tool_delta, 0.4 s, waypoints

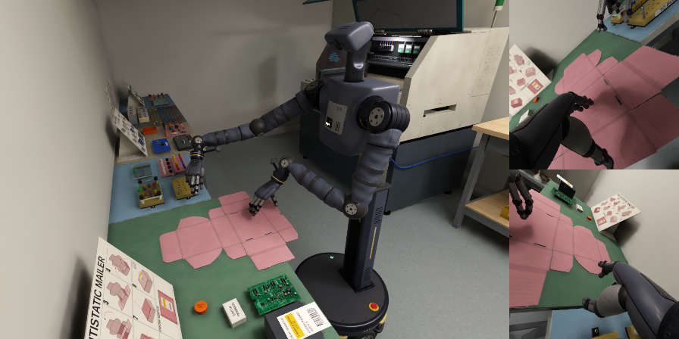R -295 675 1159, -1 99 -12, -10 -13 -99, 68, tips 21 33 125, 24 126 114, 6 106 125, -10 40 67, -21 39 61. L 8 715 1036, -1 100 0, 93 1 38, 96, tips 15 12 123, 21 -106 124, 4 -106 125, -13 -107 122, -28 -104 102. Base. Camera 1613, -2 45 89, 100 5 0

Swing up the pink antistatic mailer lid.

R496501510500500500501t499500500i501506494m500500500r500500500l500500500 L499501511t500500500i500500500m500501500 B500500500
